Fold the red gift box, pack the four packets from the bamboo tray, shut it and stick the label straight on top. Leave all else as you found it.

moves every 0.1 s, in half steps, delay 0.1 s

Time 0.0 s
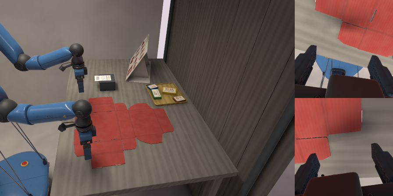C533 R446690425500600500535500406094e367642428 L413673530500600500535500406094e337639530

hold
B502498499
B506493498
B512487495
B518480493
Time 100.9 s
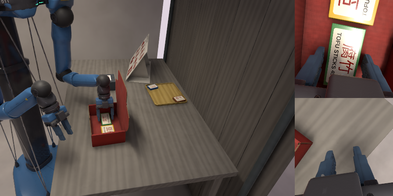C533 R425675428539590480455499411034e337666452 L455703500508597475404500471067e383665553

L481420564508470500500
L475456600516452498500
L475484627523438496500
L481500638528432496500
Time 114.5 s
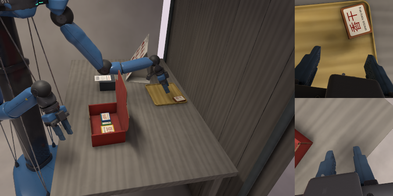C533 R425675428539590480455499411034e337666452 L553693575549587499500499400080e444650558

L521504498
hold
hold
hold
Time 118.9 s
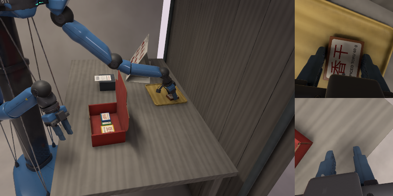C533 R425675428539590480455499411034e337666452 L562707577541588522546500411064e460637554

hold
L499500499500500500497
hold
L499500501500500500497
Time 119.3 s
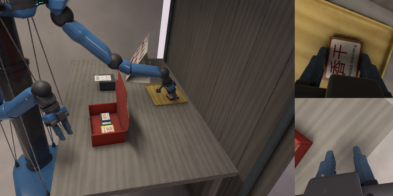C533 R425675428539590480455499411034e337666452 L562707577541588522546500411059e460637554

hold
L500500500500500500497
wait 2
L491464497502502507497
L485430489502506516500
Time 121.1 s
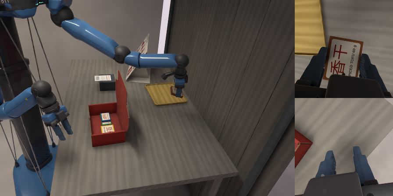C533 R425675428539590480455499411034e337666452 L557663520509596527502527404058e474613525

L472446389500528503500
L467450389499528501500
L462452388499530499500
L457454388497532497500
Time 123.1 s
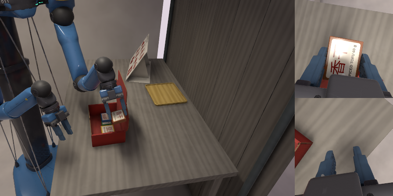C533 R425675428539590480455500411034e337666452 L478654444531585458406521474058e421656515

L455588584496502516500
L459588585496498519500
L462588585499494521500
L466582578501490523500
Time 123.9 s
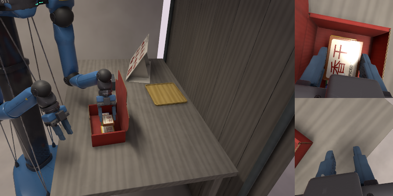C533 R425675429539590480455499411034e337666452 L463685472513588455404500471058e398666544

hold
hold
L499498501
hold
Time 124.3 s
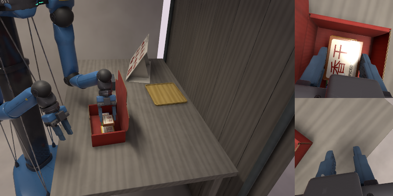C533 R425675428539590480455499411034e337666452 L463685472514588455404500471058e398666543

hold
hold
L500542500
L500582500
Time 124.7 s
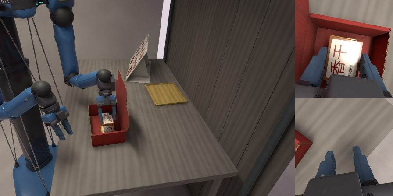C533 R425675428539590480455499411034e337666452 L463686472514588455404500471058e398666544

L499580501
L500554503500500500514
L500528503
hold
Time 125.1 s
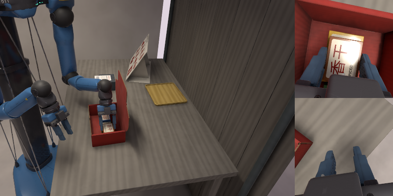C533 R425675428539590480455499411034e337666452 L463701472513588455404500472059e394666547

hold
hold
hold
L499446499
L499398501500496500508
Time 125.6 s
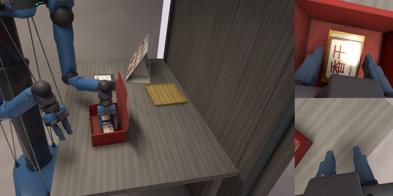C533 R425675428539590480455499411034e337666452 L463700473513589455404500472072e394666547

L500408514501474499500
L498444531504450498500
L493472554503434500500
L490488573502426504500
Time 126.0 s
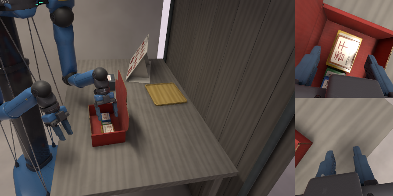C533 R425675428539590480455499411034e337666452 L463684476522589460411501454080e395666546

L489494580502426504500
L491496574500432503500
L496498545499458501500
L499498516500486500500
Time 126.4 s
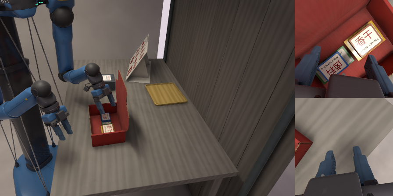C533 R425675428539590480455499411034e337666452 L461682492538590477448500414080e386666554

hold
L500500497501500501500
hold
L500500500
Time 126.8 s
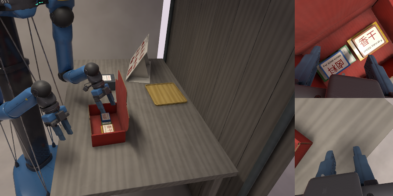C533 R425675428539590480455499411034e337666452 L461682494539590480454500411080e386666554

hold
R500490500e500492500 L500490500e499492501
R500474500e500476500 L500474500e499476501
R500460500e500462500 L500460500e499462501
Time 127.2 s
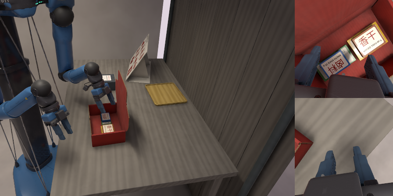C533 R425673428539590480455499411034e337665452 L461680494539590480454500411080e386665554

R500450500e504458498 L500450500e501458499
R500446500e507458498 L500446500e503458497
R500452500e503458500 L500452500e501458499
R500458500e500458500 L500458500e499458501
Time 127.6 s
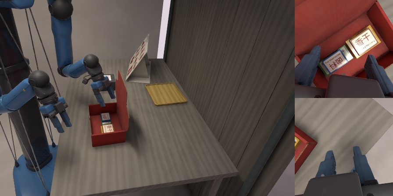C533 R425662428539590480455499411034e338657452 L461669494539590480454500411080e387656553

R500460500e500458500 L500460500e499458501
R500462500e496458502 L499464501e496458504
R500474500e490460502 L499474501e493460507
hold
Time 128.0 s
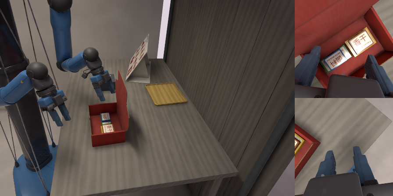C533 R425654428539590480455499411034e338647452 L461661494539590480454500411080e386647554

hold
hold
L501498499
hold
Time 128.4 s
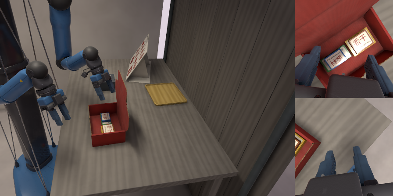C533 R425653428539590480455499411034e337645452 L460660494539590480454500411080e386644554

B500499501
B499495507
B497488516
B495480526
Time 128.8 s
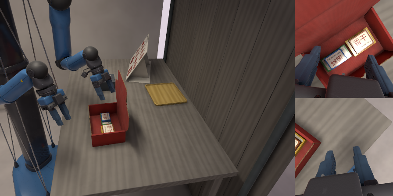C533 R425653429539590480456499410034e337645451 L460661495539590480455500411080e385644554

B494472534
B493465542
B492460550
B491456556
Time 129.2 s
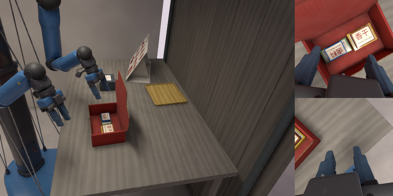C533 R425653427540590484465499406034e335645441 L454660496541590484464500407080e373644548

B491454559
B491452562
B491451563
B491451562
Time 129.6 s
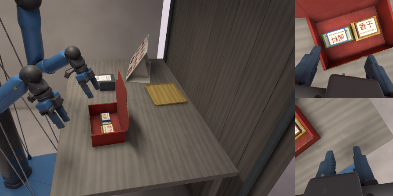C533 R426653425543590493484499401034e335645423 L440660498543590493483500401080e353644534

B491453559
B491457555
B492461550
B493467544
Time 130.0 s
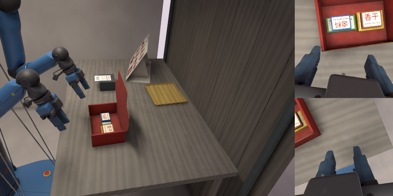C533 R428653422544590501502500400034e338645404 L428660497544590501501500400080e336644517

B494473536
B495480526
B497487517
B499494508
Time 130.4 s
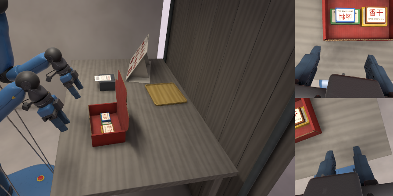C533 R429653421543590505512500401034e342645393 L422660496543590505511500401080e327644505

hold
hold
hold
hold
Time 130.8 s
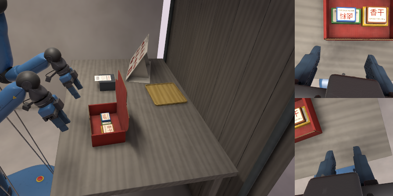C533 R429653422543590505513499401034e343645392 L422660496543590505512500401080e326644504

hold
R528486532487472493530 L513514509500496500460
R559470569473444485500 L528532523501494501460
R572464587468434481500 L535540530500492503460
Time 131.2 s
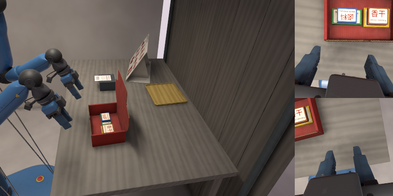C533 R433651426546589505527492404034e346645393 L423662497543590506514500401080e327644504

R571466588468434481500 L536540531500492503500
R567464587467434483500 L532536530500492500500
R564462584465434481500 L529534527500492500467
R562460586465436479500 L531534526500492500500
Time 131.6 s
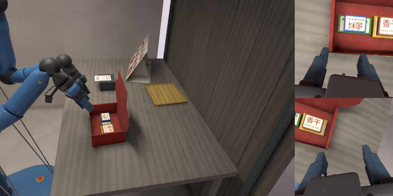C533 R447645443553585508562468429064e363644403 L430670503541591508519500402052e331645502

R562462586464438480500 L531536526501492501500
R564462587464438480500 L531536529500492503500
R565462588464436480500 L532536530499492501500
R562462588464436480500 L533536529500494500500
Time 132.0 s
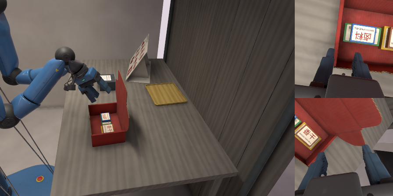C533 R463635465561578513579441483064e376639416 L438679510539591511525500403034e337645502

R554464580465442481500 L528534526500494500500
R531478548478466488500 L516520515
R510492515
R499498499501498499500
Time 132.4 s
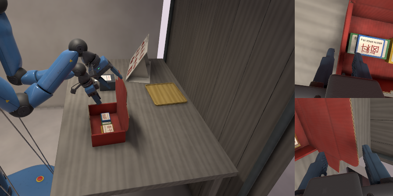C533 R472629479563575518572434522064e386632425 L443685515539591512529500404034e342645502

hold
hold
hold
hold
